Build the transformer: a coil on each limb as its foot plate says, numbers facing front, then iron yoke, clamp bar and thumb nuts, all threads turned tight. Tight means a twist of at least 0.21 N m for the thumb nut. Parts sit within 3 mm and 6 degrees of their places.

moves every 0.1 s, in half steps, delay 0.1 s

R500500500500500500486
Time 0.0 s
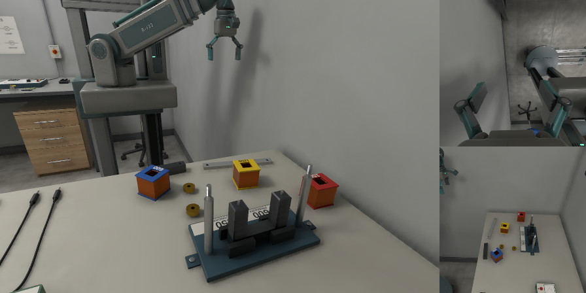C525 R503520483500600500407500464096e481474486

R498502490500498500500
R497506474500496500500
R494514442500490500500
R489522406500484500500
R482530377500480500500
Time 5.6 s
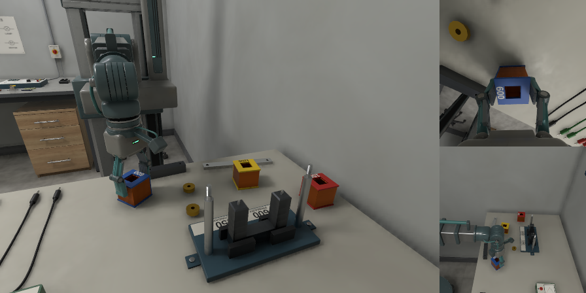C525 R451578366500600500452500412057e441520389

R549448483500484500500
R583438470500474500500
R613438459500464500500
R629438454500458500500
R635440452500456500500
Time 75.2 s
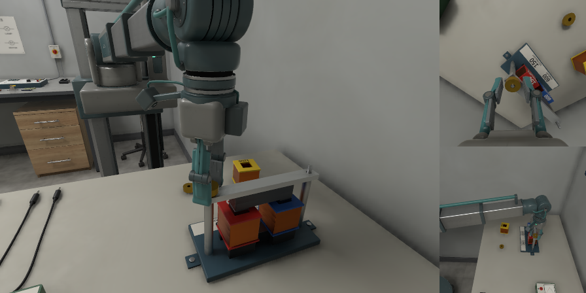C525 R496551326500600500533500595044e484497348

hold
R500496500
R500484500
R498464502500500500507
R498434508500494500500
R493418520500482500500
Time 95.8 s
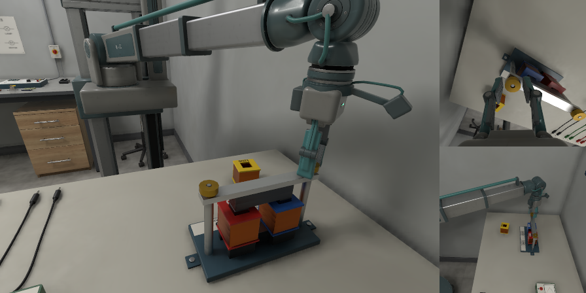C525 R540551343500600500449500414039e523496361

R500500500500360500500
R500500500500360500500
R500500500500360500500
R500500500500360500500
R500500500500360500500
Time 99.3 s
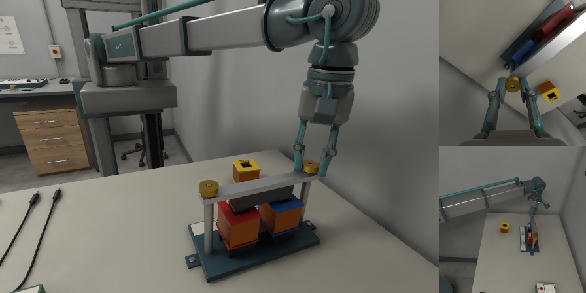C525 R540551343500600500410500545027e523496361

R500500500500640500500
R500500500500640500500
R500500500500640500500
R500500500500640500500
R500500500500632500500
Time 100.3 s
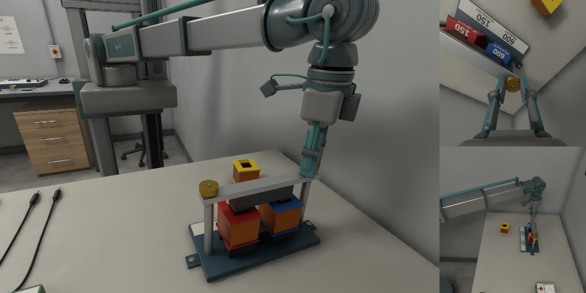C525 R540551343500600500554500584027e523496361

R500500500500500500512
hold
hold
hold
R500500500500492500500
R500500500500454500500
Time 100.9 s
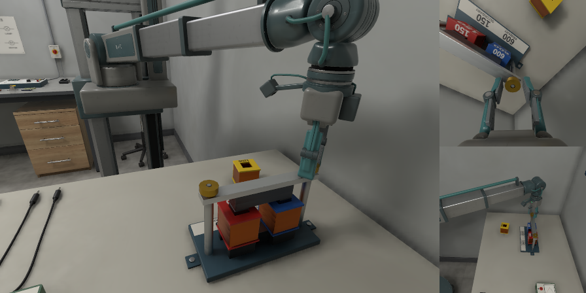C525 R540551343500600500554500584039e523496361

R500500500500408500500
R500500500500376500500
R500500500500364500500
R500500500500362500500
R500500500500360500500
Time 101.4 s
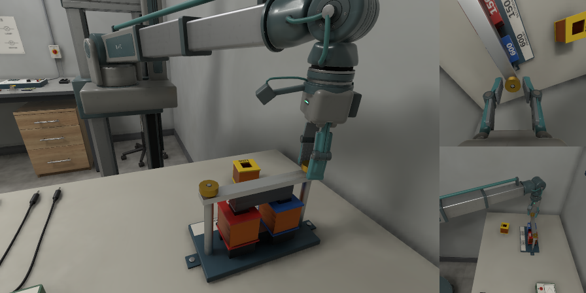C525 R540551343500600500503500600039e523496361

R500500500500360500500
R500500500500360500500
R500500500500360500500
R500500500500360500500
R500500500500360500500
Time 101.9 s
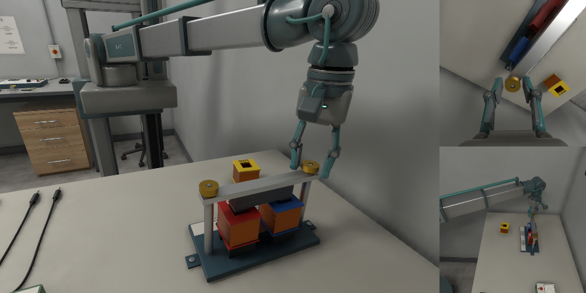C525 R540551343500600500415500552039e523496361

R500500500500360500500
R500500500500360500500
R500500500500360500500
R500500500500360500500
R500500500500360500500
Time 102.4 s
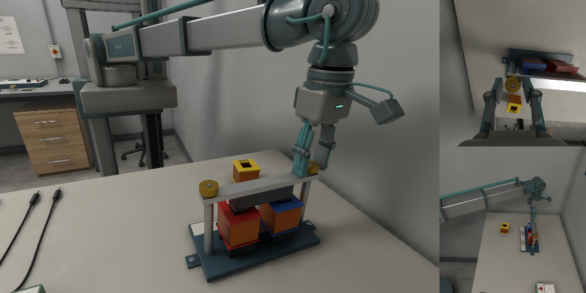C525 R540551343500600500419500442039e523496361

R500500500500360500500
R500500500500360500500
R500500500500362500500
R500500500500362500500
R500500500500360500500
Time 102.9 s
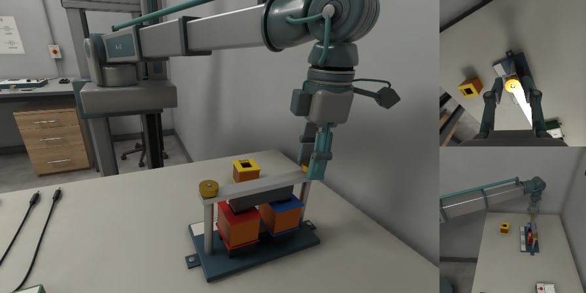C525 R540551343500600500510500401039e523496361

R500500500500360500500
R500500500500360500500
R500500500500360500500
R500500500500360500500
R500500500500368500461
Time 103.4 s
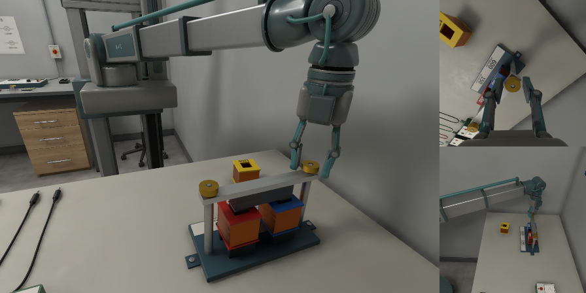C525 R540551343500600500592500460039e523496361

R500500500500408500500
R500500500500452500500
hold
hold
hold
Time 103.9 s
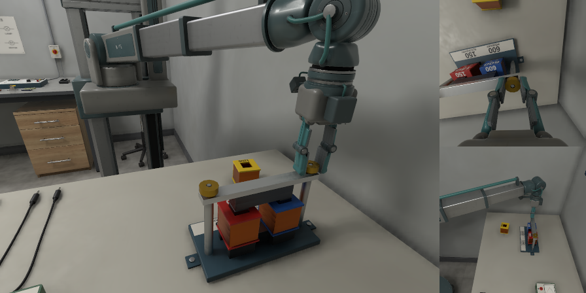C525 R540551343500600500598500521027e523496361

R500500500500508500500
R500500500500548500500
R500500500500592500500
R500500500500624500500
R500500500500636500500
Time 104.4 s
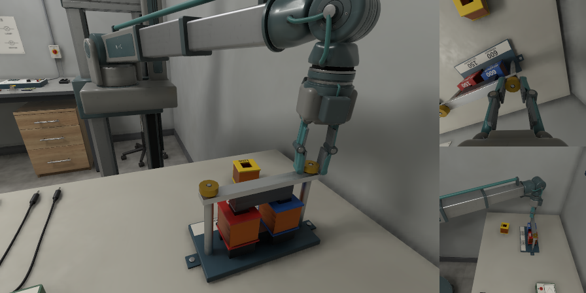C525 R540551343500600500599500488027e523496361

R500500500500638500500
R500500500498640500500
R500500500498640500500
R500500500500640500500
R500500500500640500500
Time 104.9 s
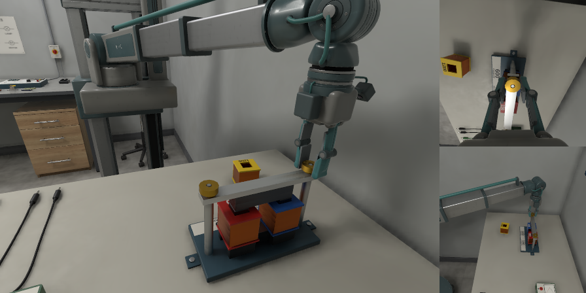C525 R540551343500600500548500413027e523496361

R500500500500640500500
R500500500500640500500
R500500500500640500500
R500500500500640500500
R500500500500640500500
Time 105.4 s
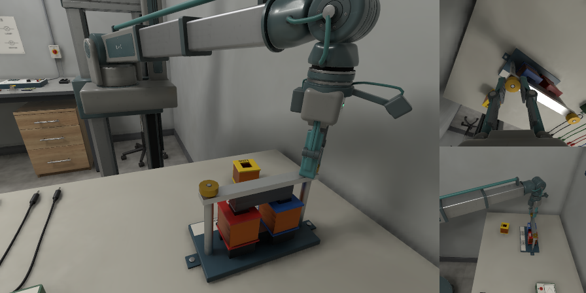C525 R540551343500600500448500415027e523497361

R500500500500640500500
R500500500500640500500
R500500500500640500500
R500500500500640500500
R500500500500640500500
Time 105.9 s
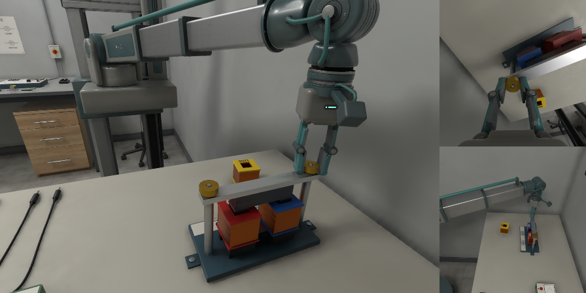C525 R540551343500600500401500514027e523497361

R500500500500640500500
R500500500500640500500
R500500500500640500500
R500500500500640500500
R500500500500640500500
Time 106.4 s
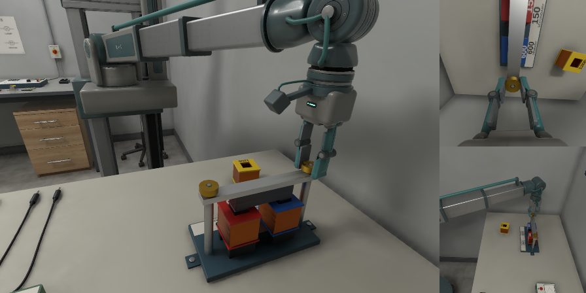C525 R540551343500600500464500593027e523497361

R500500500500640500500
R500500500500632500500
R500500500500594500500
hold
hold
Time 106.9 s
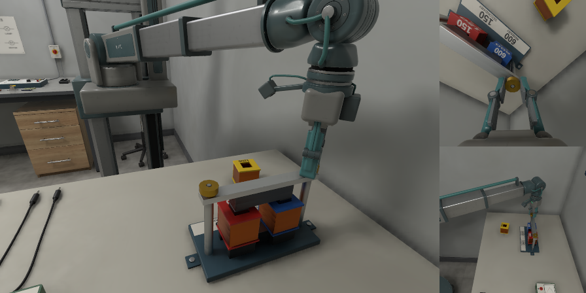C525 R540551343500600500548500588027e523497361

hold
hold
R500500500500500500512
hold
hold
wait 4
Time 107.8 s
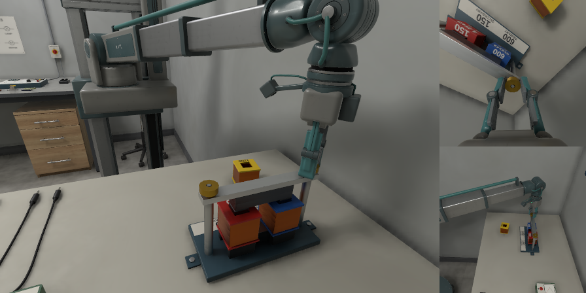C525 R540551343500600500554500584034e523497361

hold
R500500500500492500500
R500500500500452500500
R500500500500408500500
R500500500500376500500
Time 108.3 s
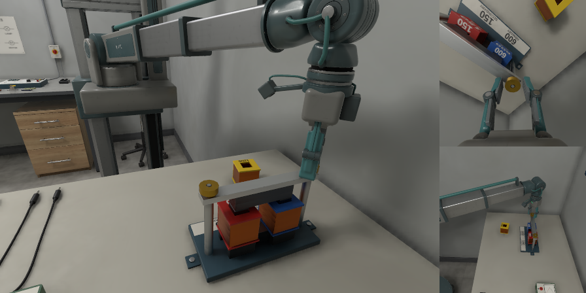C525 R540551343500600500540500592039e523497361

R500500500500364500500
R500500500500358500500
R500500500500358500500
R500500500500358500500
R500500500500358500500
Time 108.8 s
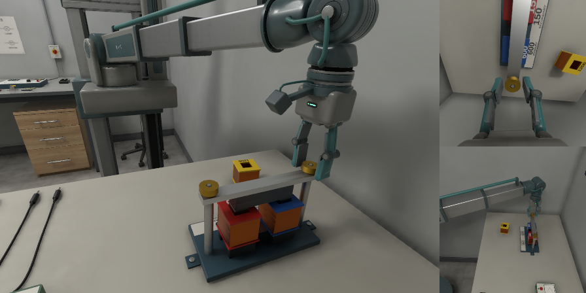C525 R540551343500600500451500587039e523497361

R500500500500358502500
R500500500500358502500
R500500500500358500500
R500500500500358500500
R500500500500358500500
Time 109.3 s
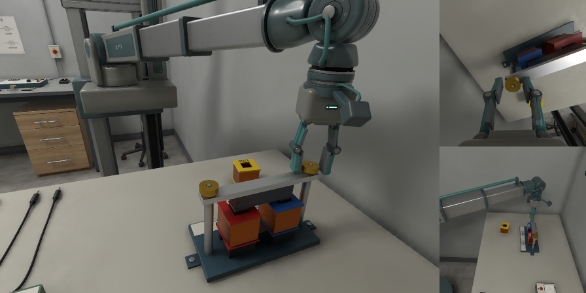C525 R540551343500600500401500488039e523497361

R500500500500360500500
R500500500500360500500
R500500500500358500500
R500500500500358500500
R500500500500358502500
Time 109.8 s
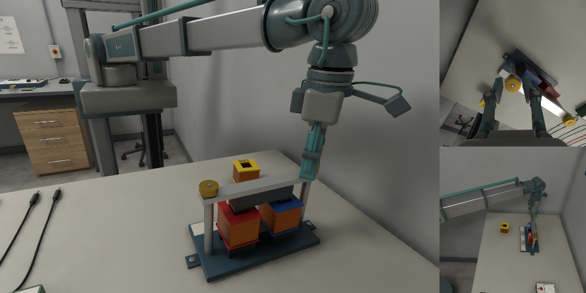C525 R540551343500600500453500412039e523497361

R500500500500358502500
R500500500500358500500
R500500500500358500500
R500500500500366500461
R500500500500406500500
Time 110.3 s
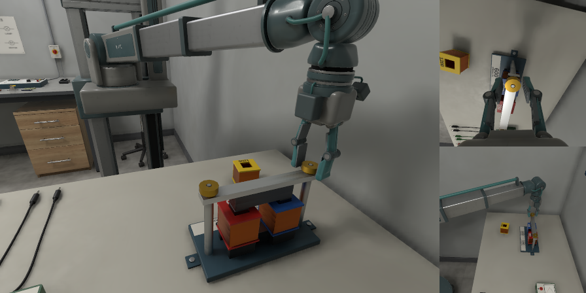C525 R540551343500600500564500423039e523497361

R500500500500452500500
hold
hold
hold
R500500500500508500500
R500500500500548500500
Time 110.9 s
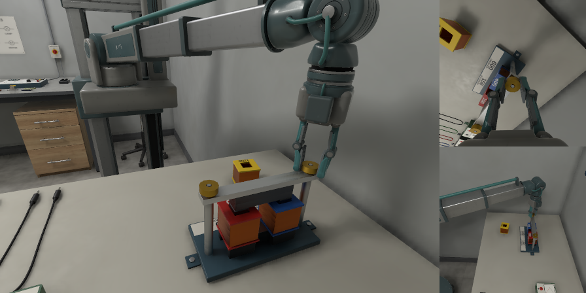C525 R540551343500600500584500446027e523497361

R500500500500594500500
R500500500500626500500
R500500500500638500500
R500500500500640500500
R500500500500642500500
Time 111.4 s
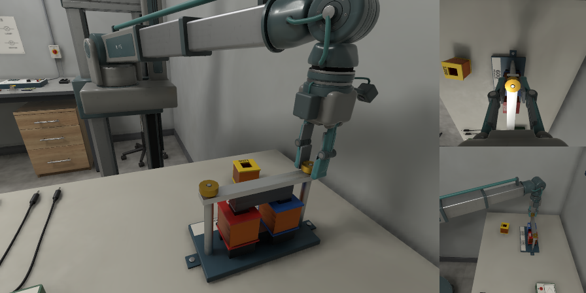C525 R540551343500600500534500406027e523497361

R500500500500642500500
R500500500500642500500
R500500500500642500500
R500500500500642500500
R500500500500642500500
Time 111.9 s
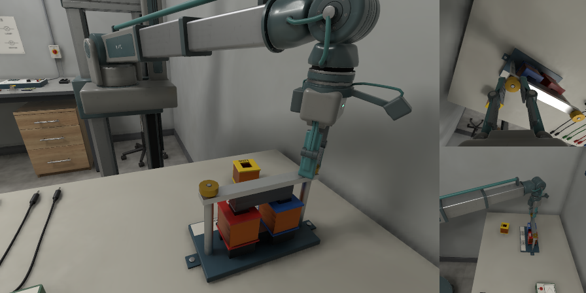C525 R540551343500600500434500425027e523497361

R500500500500642500500
R500500500500642500500
R500500500500642500500
R500500500500642500500
R500500500500642500500
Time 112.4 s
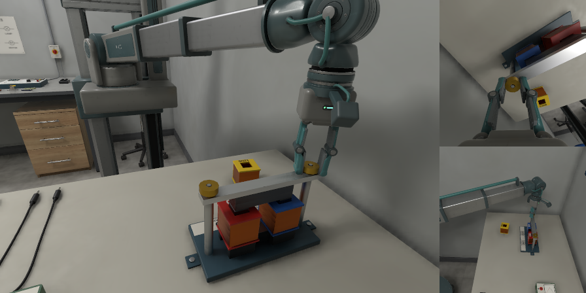C525 R540551343500600500401500512027e523497361

R500500500500642500500
R500500500500636500500
R500500500500596500500
R500500500500550500500
hold
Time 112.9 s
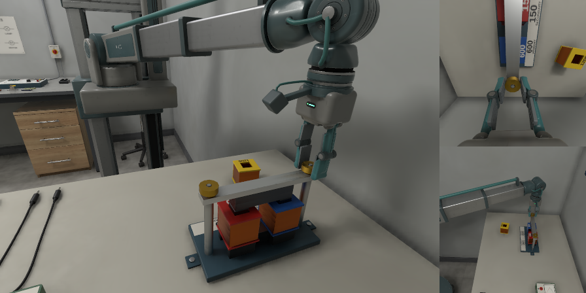C525 R540551343500600500459500591029e523497361

hold
hold
R500500500500530500500
R500500500500556500500
R500500500500554500500
